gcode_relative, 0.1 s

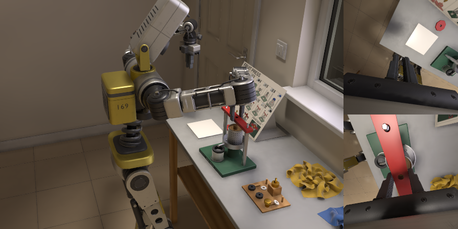R 441 -81 223, 0 -1 -100, 100 8 0, 34. L 370 335 322, 0 0 -100, 33 -94 0, 12. Base. Camera -305 -1435 1074, 27 83 -48, 95 -31 -1

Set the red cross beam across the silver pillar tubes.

T1 G91 G1 X-0.2 Y-0.1 Z-1.8 A0.0 B0.0 C0.0 S0.2
